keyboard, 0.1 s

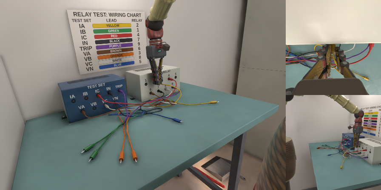R 65 200 798, 2 100 -2, 84 0 55, 10. Base. Camera 309, -2 32 95, 100 7 0

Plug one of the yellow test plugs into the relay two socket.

> a2 r1 w3 x10
